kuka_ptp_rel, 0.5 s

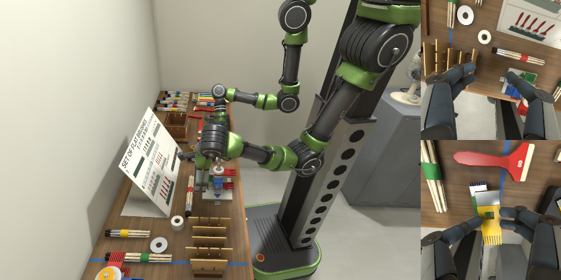R joints 20 -15 112 40 -107 80, 350 -244 73, 0 0 -100, -2 -100 0, 25, tips 0 -21 129, 12 21 131, -12 21 131. L joints 4 9 108 41 -108 96, 532 191 197, 16 3 -99, -5 -100 -4, 53, tips 0 35 145, 12 -34 147, -12 -35 146. Torso joints 723. Base. Camera 627 776 808, -18 -79 -59, -98 19 4

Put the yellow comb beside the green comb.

R: PTP_REL {A1 -0.08, A2 0.07, A3 -0.07, A4 -0.01, A5 0.03, A6 0.08}
R: GRIP(10.2)
L: PTP_REL {A1 0.03, A2 0.07, A3 -0.15, A4 0.01, A5 0.02, A6 -0.05}
L: GRIP(53.1)
SET_base({forward -0.3, left 28.6, turn_left 1.00})
